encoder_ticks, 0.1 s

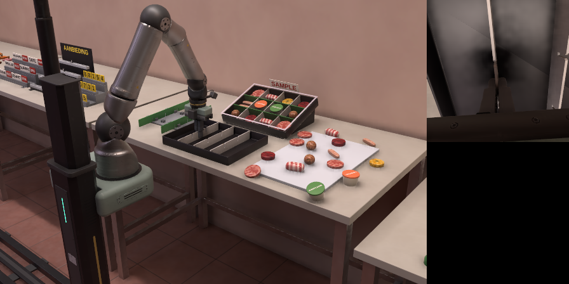R joints 24 23 28 124 -18 37 15, 449 4 23, 0 0 -100, 5 -100 0, 2. Torso joints 486. Base. Camera -832 -1302 762, 66 64 -39, 68 -73 -3
2319,2310,2369,3459,1840,2466,2215,2,486,0,0,2048

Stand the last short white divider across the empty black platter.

2319,2310,2370,3459,1840,2466,2214,24,486,0,0,2048
